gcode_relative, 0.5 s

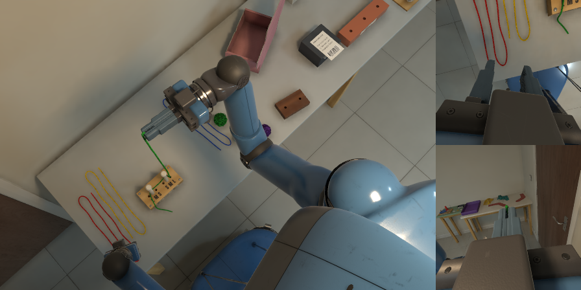R 465 -25 1534, 10 100 1, 100 -10 0, 2. L 425 221 968, 25 -11 -96, -41 -91 0, 42. Base. Camera 156 73 2366, 22 -21 -95, -69 -72 0

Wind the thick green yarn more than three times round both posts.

T1 G91 G1 X18.8 Y114.4 Z-10.2 A0.0 B0.0 C-0.3 S0.4
